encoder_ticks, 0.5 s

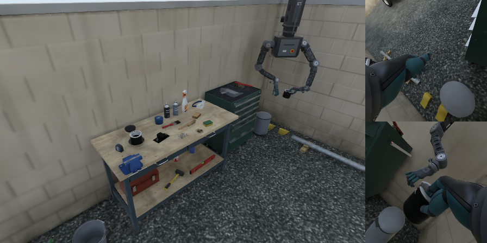R joints -30 37 -88 58 -130 -72 138, -146 -181 857, 36 30 -88, 55 70 46, 7, tips 15 32 124, 24 54 125, 4 55 125, -13 64 121. L joints 1 16 -96 79 21 -58 -84, -35 19 796, 29 5 -96, 94 18 30, 0, tips 64 -96 80, 23 -80 105, 5 -84 111, -13 -79 106. Torso joints 649. Base. Camera -2959 1453 2096, 85 0 -52, -1 -100 0
1702,2467,1051,2703,568,1233,3616,7,15,32,124,24,54,125,4,55,125,-13,64,121,2061,2233,952,2947,2292,1384,1095,0,64,-96,80,23,-80,105,5,-84,111,-13,-79,106,649,0,0,2048

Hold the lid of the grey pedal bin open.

1702,2462,1049,2692,563,1220,3621,0,16,65,110,20,41,119,4,49,122,-13,59,119,2061,2230,951,2940,2293,1388,1095,0,64,-96,79,23,-81,105,4,-84,111,-13,-78,106,597,0,0,2048
